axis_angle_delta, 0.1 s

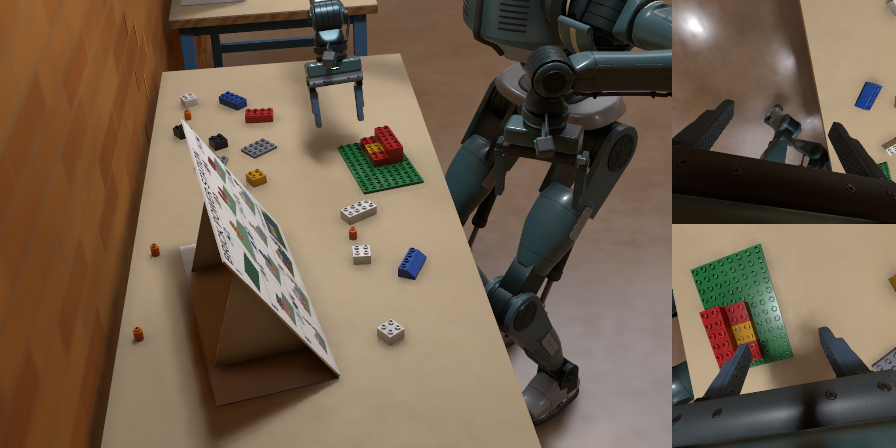R 365 -182 96, 11 30 -95, 92 -39 -2, 78. L 371 379 199, 0 1 -100, 51 -86 -1, 110. Base. Camera 1271 1176 977, -45 -69 -58, -82 57 -4

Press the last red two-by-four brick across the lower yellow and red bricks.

right position: 2.9 -4.7 -0.1; rotation: -0.82 0.35 -0.45 4.5; gripper: 8.2
left position: 0.0 0.0 0.0
base: 0.0 0.0 0.0
